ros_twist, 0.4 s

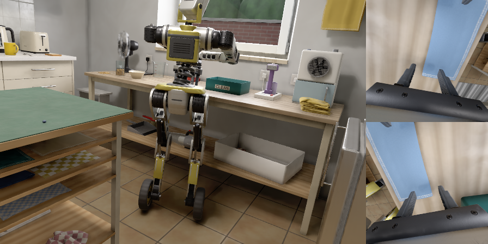R 443 -15 823, -9 4 -99, 92 -38 -10, 56. L 499 123 823, -9 4 -99, -92 38 10, 56. Base. Camera -1634 -275 1121, 95 15 -28, 18 -98 8

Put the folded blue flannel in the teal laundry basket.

right_twist: {linear: {x: -0.025, y: 0.009, z: 0.050}, angular: {x: -0.06, y: -0.18, z: 0.00}}
right_gripper: {position: 0.065}
left_twist: {linear: {x: -0.025, y: 0.009, z: 0.052}, angular: {x: -0.08, y: -0.17, z: 0.00}}
left_gripper: {position: 0.065}
cmd_vel: {linear: {x: 0.000, y: 0.000}, angular: {z: 0.000}}
